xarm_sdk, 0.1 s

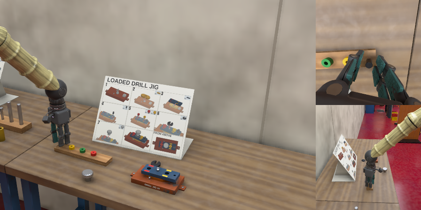R 709 -317 53, 1 0 -100, 62 78 0, 34. Base. Camera -684 -875 875, 91 10 -41, 11 -99 2
arm.set_servo_cartesian([709.3, -316.6, 53.1, 179.9, 0.5, 141.5])
arm.set_gripper_position(260)
base.move(0.0, 0.0, 0.0)

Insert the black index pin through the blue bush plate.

arm.set_servo_cartesian([709.0, -316.1, 52.8, 179.9, 0.5, 141.5])
arm.set_gripper_position(2)
base.move(0.2, 0.0, 0.0)
